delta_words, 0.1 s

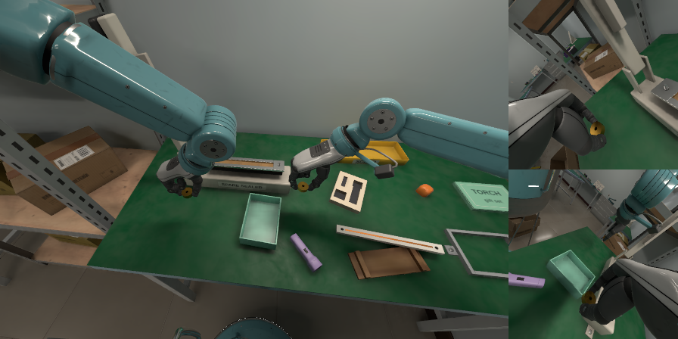R 123 394 291, 0 100 0, -100 0 7, 11, tips 16 28 124, 15 64 125, 7 44 63. L -164 388 270, 0 100 1, 100 0 -7, 11, tips 15 -28 124, 15 -64 125, 7 -45 63. Base. Camera 512, 0 75 66, 100 0 0

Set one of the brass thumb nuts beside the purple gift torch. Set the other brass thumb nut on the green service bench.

R right 6 down 13 near 13 cw 9 close 11t501513496i502486496m500500500 L left 12 down 5 near 28 cw 10 close 11t502487497i502514496m500500500 B500500500
